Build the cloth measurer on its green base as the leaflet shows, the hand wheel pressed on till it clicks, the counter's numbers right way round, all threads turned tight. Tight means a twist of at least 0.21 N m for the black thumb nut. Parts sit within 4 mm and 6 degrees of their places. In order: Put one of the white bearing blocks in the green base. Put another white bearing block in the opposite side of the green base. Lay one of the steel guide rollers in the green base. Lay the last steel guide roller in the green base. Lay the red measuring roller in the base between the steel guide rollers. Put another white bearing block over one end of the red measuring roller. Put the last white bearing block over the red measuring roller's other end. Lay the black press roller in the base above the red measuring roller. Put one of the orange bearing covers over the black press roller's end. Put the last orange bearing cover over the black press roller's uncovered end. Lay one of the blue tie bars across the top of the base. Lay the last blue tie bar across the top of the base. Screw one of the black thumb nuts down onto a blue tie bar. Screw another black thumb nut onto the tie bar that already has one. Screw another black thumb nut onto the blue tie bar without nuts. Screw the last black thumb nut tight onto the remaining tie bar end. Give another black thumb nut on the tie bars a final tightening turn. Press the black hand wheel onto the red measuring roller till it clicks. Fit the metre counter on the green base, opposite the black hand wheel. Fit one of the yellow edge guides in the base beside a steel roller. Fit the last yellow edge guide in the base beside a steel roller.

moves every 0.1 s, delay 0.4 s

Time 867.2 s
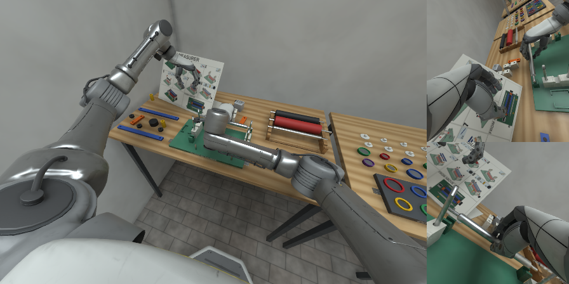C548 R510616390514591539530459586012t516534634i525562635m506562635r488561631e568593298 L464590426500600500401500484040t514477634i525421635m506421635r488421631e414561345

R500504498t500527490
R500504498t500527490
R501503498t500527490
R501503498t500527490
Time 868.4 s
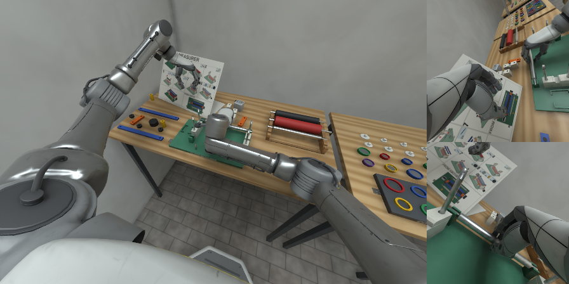C548 R510623390514591538528460587012t516534634i525562635m506562635r488561631e567596296 L464590426500600500401500484040t514477634i525421635m506421635r488421631e414561345

Rt500501500i500499500m500499500r499500500
Rt500499500i500501500m500501500r499501500
Rr500501500
Rt500500499i500501500m500501500r500501500
Ri500501500m500501500r500502500
Rt499496500i500505500m500505500r500505500
Rt499493500i500509500m500510500r500511500
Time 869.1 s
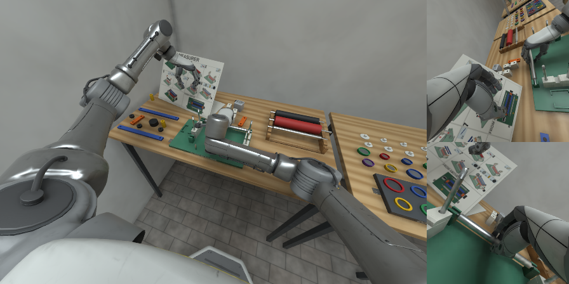C548 R510623390514591538528460587016t515531635i525564635m507563636r488562631e567596296 L464590426500600500401500484040t514477634i525421635m506421635r488421631e414561345

Ri500509500m500510500r501510500
Rt500498500
Rt500501500
Rr500501500
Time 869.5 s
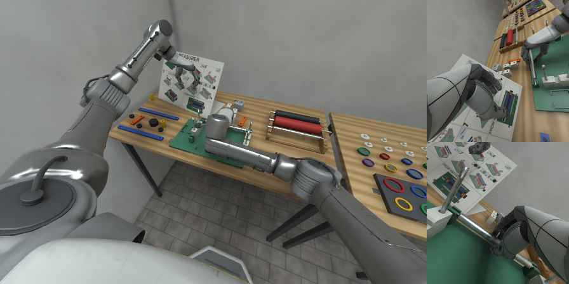C548 R510623390514591538528460587025t515528634i525569635m507568636r488568631e567596296 L464590426500600500401500484040t514477634i525421635m506421635r488421631e414561345

R501490498e500493504
R501476498501501500500e501487507
R504463498e503483508
R508454498501500500500e507481508
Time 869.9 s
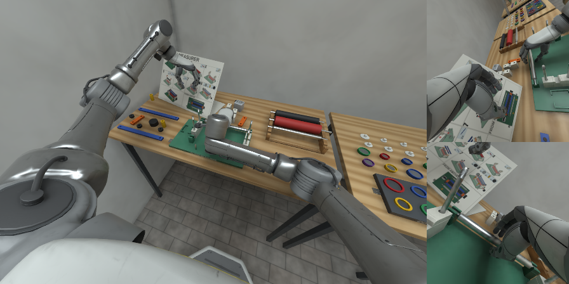C548 R510623390514591538528460587032t514526634i525574635m507575636r489575631e567596296 L464590426500600500401500484040t514477634i525421635m506421635r488421631e414561345

R519456496501500500500e516483505
R534467494502501499500e527490499
R545480493502501499500e536496492
R550490492502501499500e539501487
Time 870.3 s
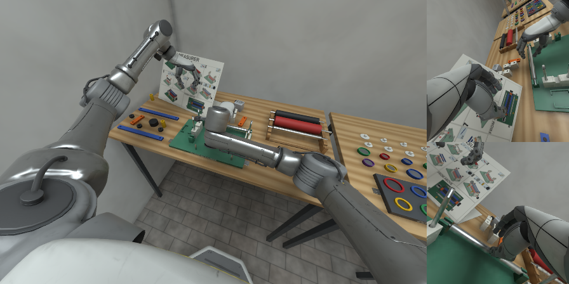C548 R512609390515591539529459586032t515526634i525574635m507575636r489575631e570589299 L464590426500600500401500484040t514477634i525421635m506421635r488421631e414561345

R551496492502501499500e540503483
R551498492502501500500e540503481
R551499492502501500500e539502479
R552500492502501499500e538502477
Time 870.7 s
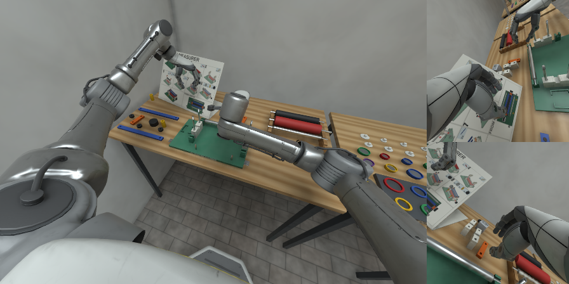C548 R529599387516590541529456585032t515526634i525574635m507575636r489575631e585587296 L464589426500600500401500484040t514477634i525421635m506421635r488421631e414561345

R552500492502500499500e536500476
R552499492502500500500e534500474
R552499492502501500500e532499474
R551499492502501499500e530498473
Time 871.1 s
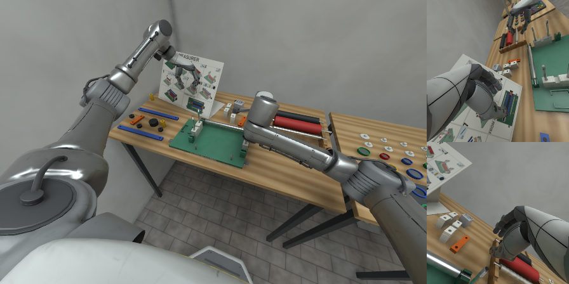C548 R552598385517588544530453583032t515526634i525574635m507575636r489575631e603588286 L464589426500600500401500484040t514477634i525421635m506421635r488421631e413561345

R551500492502501499500e528498472
R551502492502501500500e526498471
R547509493502501500500e521502472
R539520494503501499500e514508475
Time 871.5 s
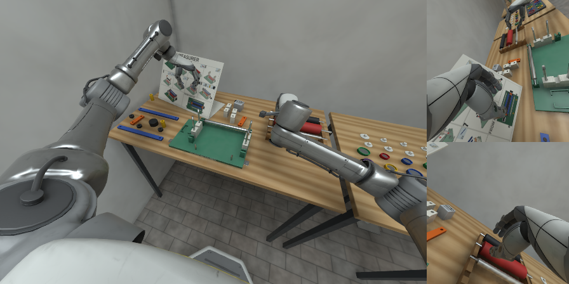C548 R574598382518587546530450581032t515526634i525574635m507575636r489575631e618587274 L464589426500600500401500484040t514477634i525421635m506421635r488421631e413561345

R527526495
R513525497
R504517498
R500508499
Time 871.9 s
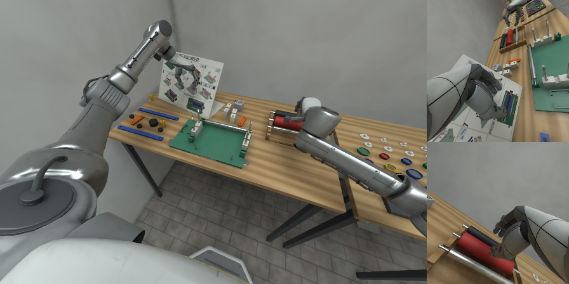C548 R594603379519585549530447579032t515526634i525574635m507575636r489575631e627588262 L464590426500600500401500484040t514477634i525421635m506421635r488421631e413561345

hold
R500499498
hold
R500504498
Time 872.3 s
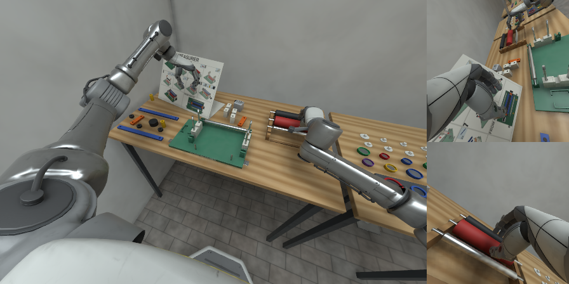C548 R597611379519585550530447579032t515526634i525574635m507575636r489575631e627593258 L464590426500600500401500484040t514477634i525421635m506421635r488421631e413561345

R498514497500499500500
R497521497
R498522497e495511497
R499521498e496509497
R500517499
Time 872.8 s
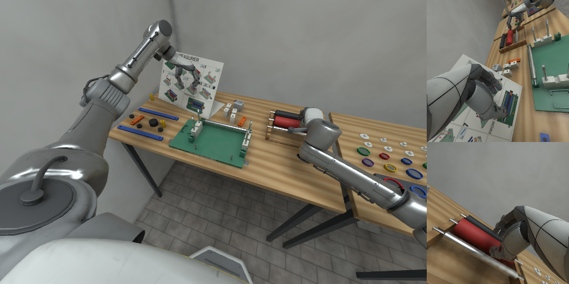C548 R597613379519585549530447579032t515526634i525574635m507575636r489575631e626594258 L464590426500600500401500484040t514477634i525421635m506421635r488421631e413561345

R500511499
R500504498
R501500498
hold
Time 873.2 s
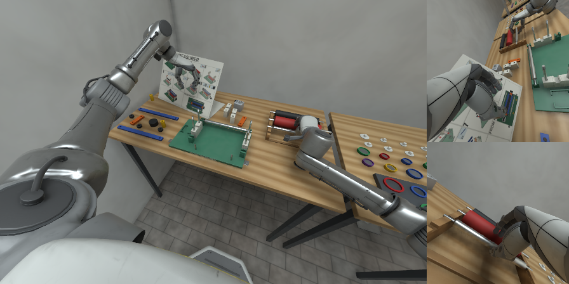C548 R596622378519585550530447579032t515526634i525574635m507575636r489575631e625599256 L464590426500600500401500484040t514477634i525421635m506421635r488421631e413561345

Rt501504500i500497500m500496500r500497500
Rt501506500i500496500m500494500r500496500
Ri500496500m500494499r500496500
R500499499t501504500i500495500m500494499r500496500
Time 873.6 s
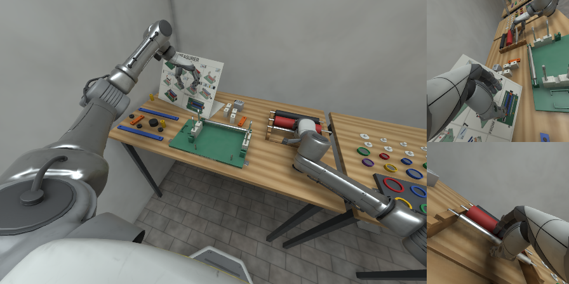C548 R597625378519585550530447579032t515526634i525574635m507575636r489575631e624600256 L464590426500600500401500484040t514477634i525421635m506421635r488421631e413561345

Rt501504500i500495500m500494500r500496500
Rt501504500i500495500r500496500
Rt501504500i500495500m500501500r500496500
Rt500499500i499497500r500496500
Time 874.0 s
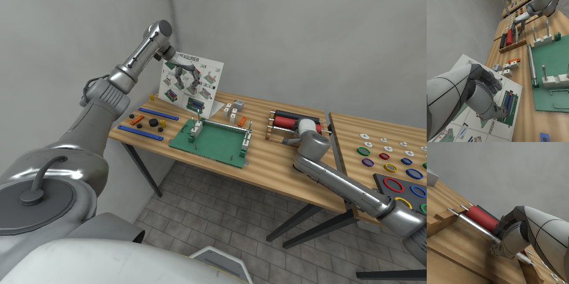C548 R597625378519585550530447579021t515532634i525570635m507569635r489571631e624600256 L464590426500600500401500484040t514477634i525421635m506421635r488421631e413561345

Rt501510497i499495498m500495498r500493500
Rt502520493i498490496m499491497
Rt503528489i498486494m499490497r500496499
Rt503527490r500495498
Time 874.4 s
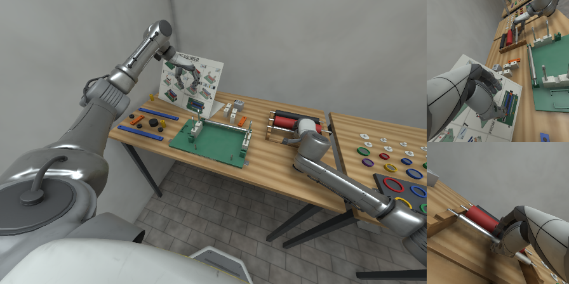C548 R596625378519585550530447579016t516534635i526566636m507567636r489566631e624600256 L464590426500600500401500484040t514477634i525421635m506421635r488421631e413561345

Rt503526490r500494498
Rt502526490r500495498
Rt502526489
Rt502526489
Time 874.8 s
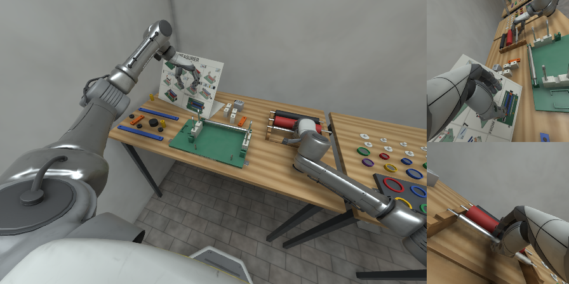C548 R597625378519585550530447579012t516536634i525564635m506564635r489564632e624599256 L464590426500600500401500484040t514477634i525421635m506421635r488421631e413561345

Rt502526490
Rt502526490
Rt502526490i498487495
R500500499t502526490
Rt502526490
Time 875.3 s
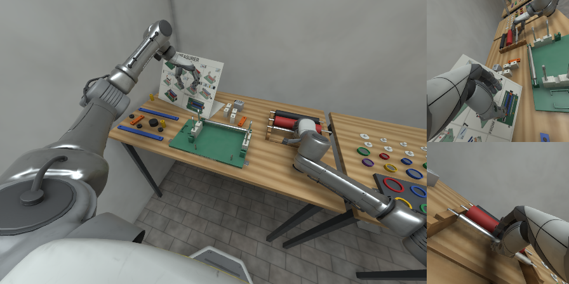C548 R596625378519585550529447579012t516536634i525564635m506564635r489564632e624599256 L464590426500600500401500484040t514477634i525421635m506421635r488421631e413561345

R500500499500500501500t502526490
Rt502526490
Rt502526490
R500497499t501525490
R499484499t501525490
R498468499t501526490
R493456497t501526490e507479510
R487450495t501526490e506476514
R483448495t501526490m500492496e502477517
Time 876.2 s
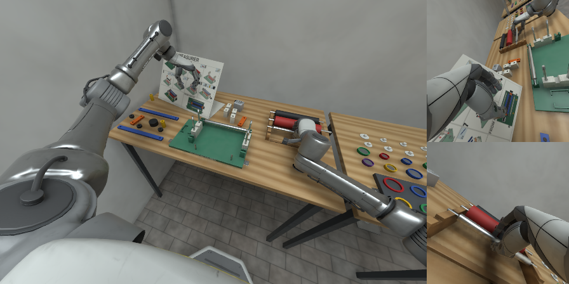C548 R596624378519585549530447580012t516536634i525564635m506564635r489564632e625598256 L464590426500600500401500484040t514477634i525421635m506421635r488421631e413561345

R479451495t501526490e499479518
R472457494t501526490e493484521
R465464492t501526490e488488524
R458474490t501526490e483493526
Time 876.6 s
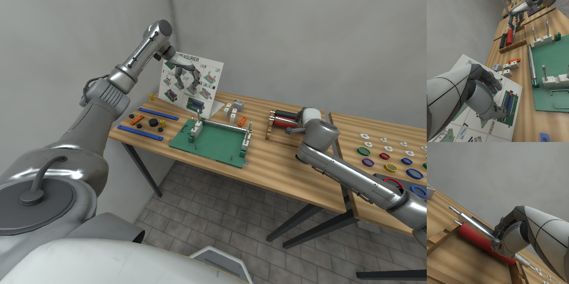C548 R592605377518585550530447579012t516536634i525564635m506564636r489563631e627589261 L464589426500600500401500484040t514477634i525421635m506421635r488421631e413561345

R452484489t501526490e478499527
R450492488t501526490e473504527
R449497488t500525490e470506526
R449499488t500525490e468506525
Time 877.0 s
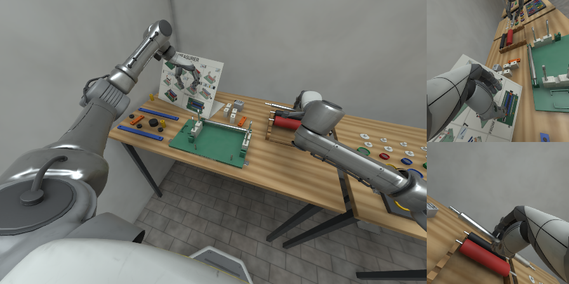C548 R579588374518585550530447579012t516536634i525564635m506564635r489563631e623584271 L464590426500600500401500484040t514477634i525421635m506421635r488421631e413561345

R449498488t500526490e465505525
R449499488t500526490e464504524 L501499498
R449499488t500525490e462503523
R450498489t500525490e460503521
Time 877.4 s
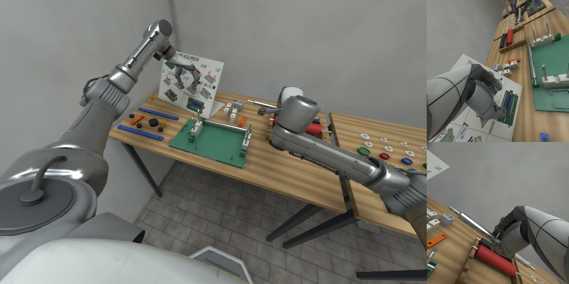C548 R557585370519585550530447579012t516536634i525564635m506564635r489563631e610585282 L464589426500600500401500484040t514477634i525421635m506421635r488421631e413561345

R450499488t500525490e459502519
R450500488t500525490e457501517
R450501488t500525490e457500515
R451507488t500525490
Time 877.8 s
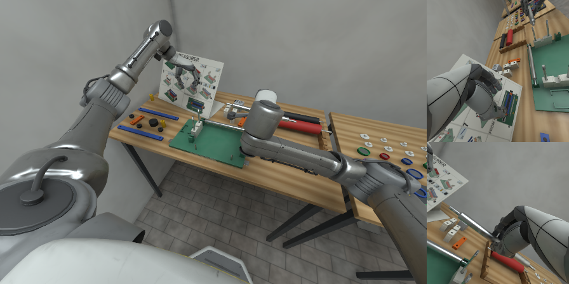C548 R534585365519585550530447579012t516536634i525564635m506564635r489563631e593587292 L464590426500600500401500484040t514477634i525421635m506421635r488421631e414561345

R455516489t500525490
R465529491t500525490
R477540493t499525490e484519493
R487545496t499525490e494519491
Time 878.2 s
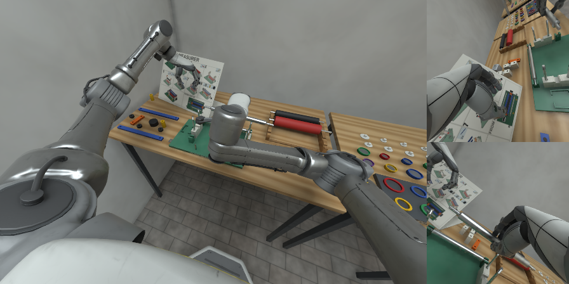C548 R512586361519585550530447579012t516536634i525564635m506564635r489563631e574588299 L464590426500600500401500484040t514477634i525421635m506421635r488421631e414561345

R494545497t499525490e499520489
R498536498t499525490r500496498e501517490
R500525498t499525491i498488496e502511493
R500512498t499525491
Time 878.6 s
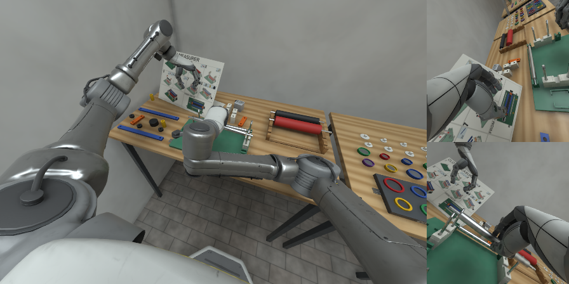C548 R499601358519585550530447579012t516536634i525564635m506564635r489563631e565595297 L465590426500600500401500484040t514477634i525421635m506421635r488421631e414561345

Rt499525490r500497499
Rt499525490
Rt499525490i499487495
Rt499525490
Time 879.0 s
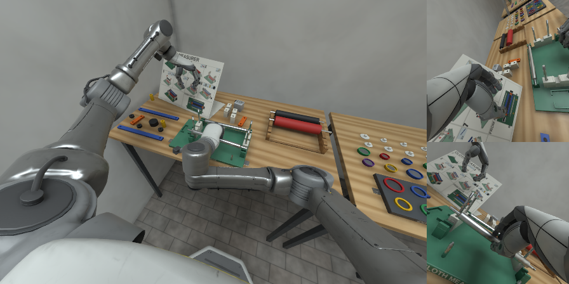C548 R497616358519585550530447579012t516536634i524564635m506564635r489562631e565601294 L464590426500600500401500484040t514477634i525421635m506421635r488421631e414561345

Rt499525490
Rt498525490m500492496
Rt498525490
Rt498525490
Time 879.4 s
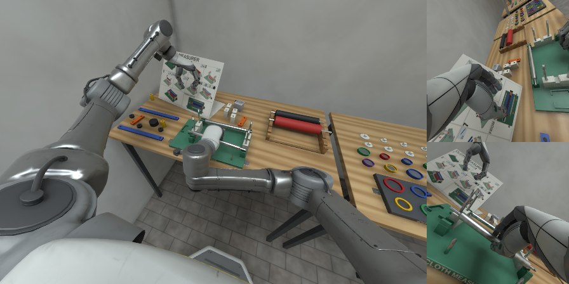C548 R497616358519585549530447579012t516536634i525564635m506564635r489562631e565601294 L464590426500600500401500484040t514477634i525421635m506421635r488421631e414561345

Rt498525491i498488496
Rt498525491
Rt498525491
R501499498500499499500t498525490
R502501498500498498500t498525490
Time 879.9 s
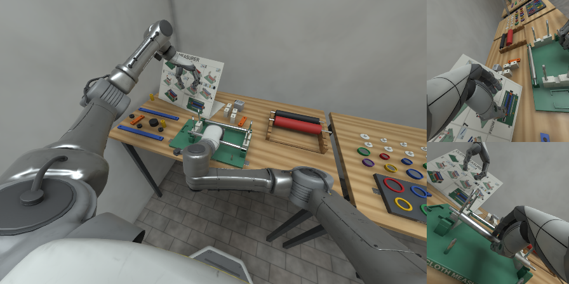C548 R497616358519585549530447579012t516536634i525564635m507564635r489562631e565601294 L464590426500600500401500484040t514477634i525421635m506421635r488421631e414561345

R502503498499497497500t498525490
R502504498t498525490
R501504498t498525490
R501504498t498525490
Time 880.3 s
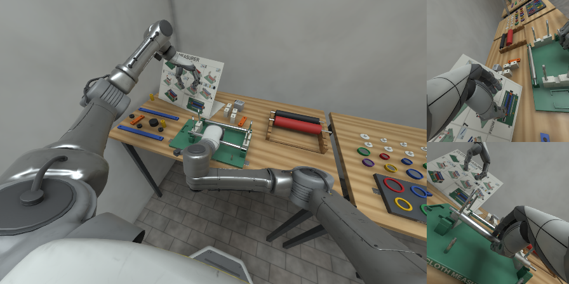C548 R498616358519585550528447580012t516536634i524564635m507564635r489562631e566601294 L464590426500600500401500484040t514477634i525421635m506421635r488421631e414561345

R501504499t497525490
R501504499t497525490
R500504498t497525490
R500504498t497525490
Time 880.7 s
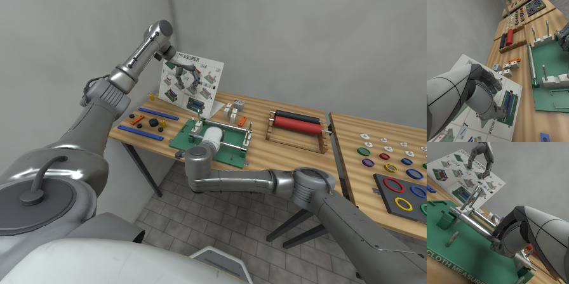C548 R498619357520585549526447581012t516536634i524564635m507564635r489562631e567601293 L464590426500600500401500484040t514477634i525421635m506421635r488421631e414561345

R500504498t497525490
R501503499t497525490
Rt497525490
Rt497525490
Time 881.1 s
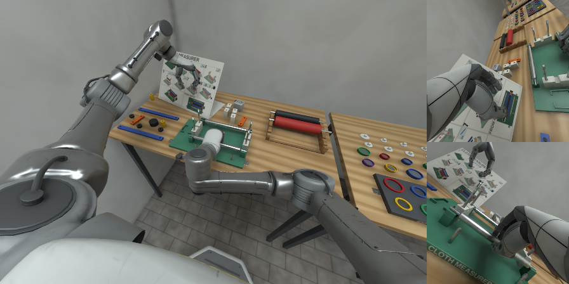C548 R498621357520585549526447581012t516536634i524564635m507564635r489562631e567603292 L464590426500600500401500484040t514477634i525421635m506421635r488421631e414561345

Rt497525490
Rt497525490
R500499498t498513496i500494498m500496498r500498499
Rt500500501i500499500m500499500r500499500
Rt500499500i500501500m500501500r500501500
hold
Rt500500499i500501500m500501500r500502500
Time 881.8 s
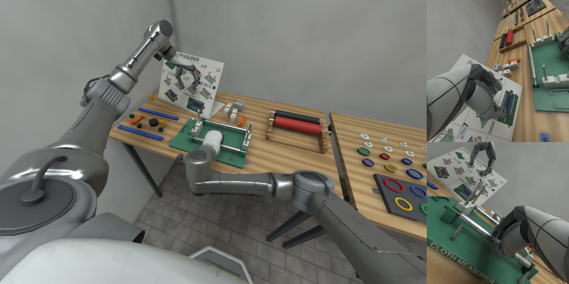C548 R498622357520585549526447581012t516536634i524564635m507564635r489562631e567603292 L464590426500600500401500484040t514477634i525421635m506421635r488421631e414561345

Ri500501500m500501500
Rt499496500i500505500m500505500r500505500
Rt499492500i500509500m500509500r500510500
Rt499494500i500507500
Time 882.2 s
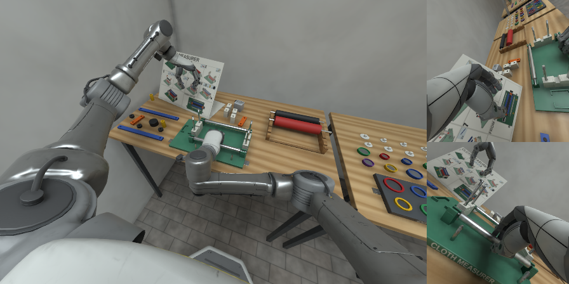C548 R498622357520585549526447581016t516533634i525566636m507566635r489564631e567603292 L464590426500600500401500484040t514477634i525421635m506421635r488421631e414561345

R501499499m500504500r500506500
hold
hold
R501491499e500494504
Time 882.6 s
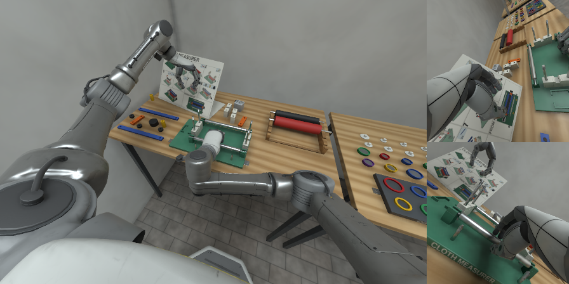C548 R498622357520585549526447581029t515528634i525573636m507572635r489571631e567603292 L464590426500600500401500484040t514477634i525421635m506421635r488421631e414561345

R501476499e500488508
R503463500t499497500i500503500m500504500r500504500e501484510
R507454501t499494500i500507500m500507500r500507500e503480511
R514452503498500501500t498491500i500510500m500510500r500510500e508479510
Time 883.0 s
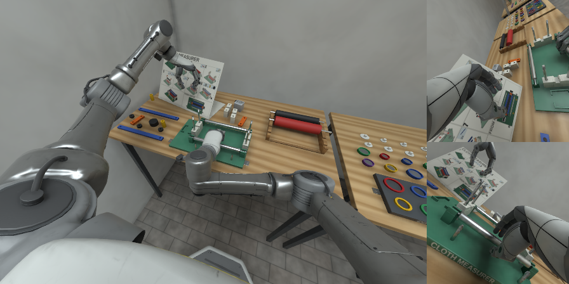C548 R498622357520585549526447581032t515526634i525575636m507575635r489575631e567602293 L464590426500600500401500484040t514477634i525421635m506421635r488421631e414561345

R522455506497501501500t498489500i500511500m500510500r500510500e513479509
R532462510497501501500t498490500i500509500m500509500r500509500e522482505
R539471512498501502500e530486500
R545481514498501502500
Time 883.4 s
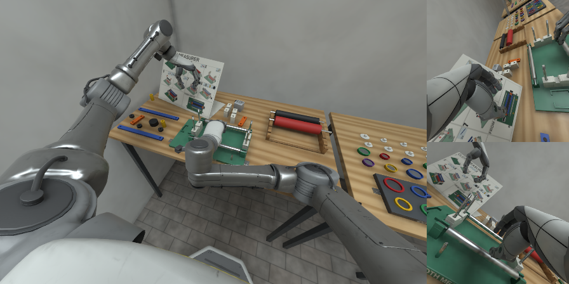C548 R500606358519585549526448581041t514522634i525580636m507580635r488580631e569594297 L464590426500600500401500484040t514477634i525421635m506421635r488421631e414561345

R548490515497500501500
R549496515498500501500
R549498515498501501500e536495486
R549499515498501501500e535495485
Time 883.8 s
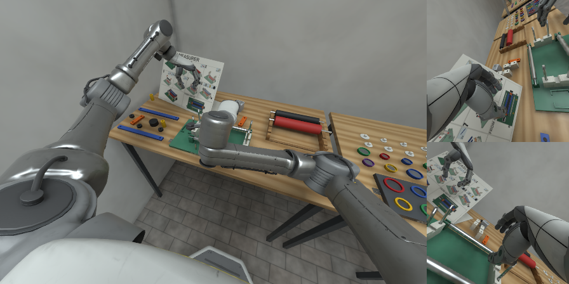C548 R515591363518588544528452583063t512511634i525590636m507590635r488591631e581588297 L464590426500600500401500484040t514477634i525421635m506421635r488421631e414561345

R549499515498501501500e532494485
R549499515498501501500e530494485
R549499515498500502500e528493485
R549499515498500502500
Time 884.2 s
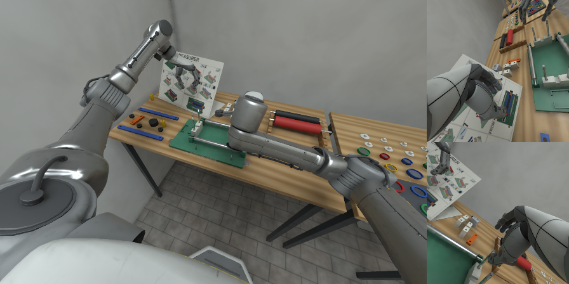C548 R536590370516590540529457585063t512511634i525590636m507590635r488591631e597586291 L464590426500600500401500484040t514477634i525421635m506421635r488421631e414562345

R550499515498501501500
R549499515498501501500
R549498515498501501500
R549499515498501501500e516489490
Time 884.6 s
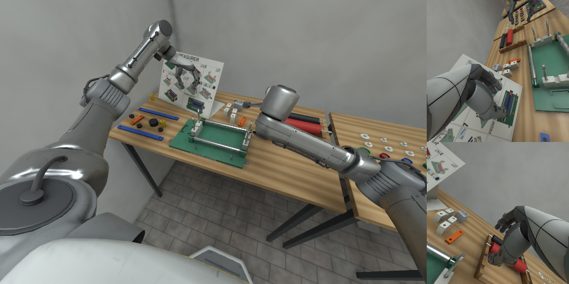C548 R557590377514592536530461587063t512511634i525590636m507590635r488591631e609583284 L464589426500600500401500484040t514477634i525421635m506421635r488421631e414561345

R549501515498500502500e514489491
R547507515498500502500e510495492
R544517513498501501500e506500494
R536527511498501501500e502505496
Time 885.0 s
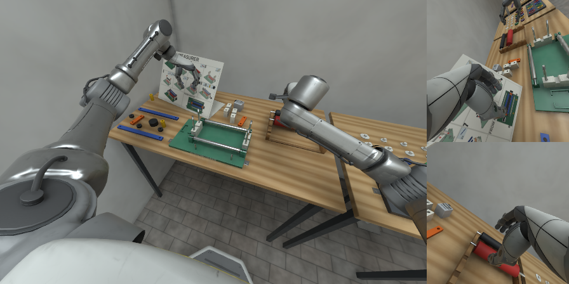C548 R578590385513594532532465588063t512511634i525590636m507590635r488591631e617579279 L464589426500600500401500484040t514477634i525421635m506421635r488421631e413561345

R525537507498501501500
R514538503498500501500
R506531501
R502518499
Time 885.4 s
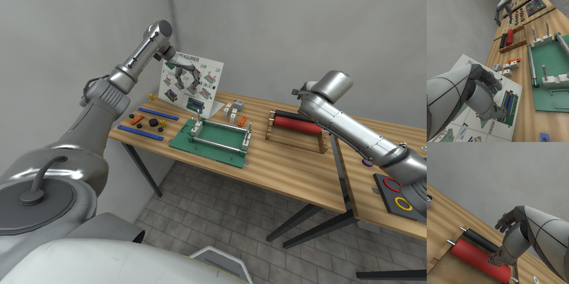C548 R598595391511595528534470589063t512511634i525590636m507590635r488591631e621578275 L464590426500600500401500484040t514477634i525421635m506421635r488421631e413561345

R500507499
R499501499
hold
hold
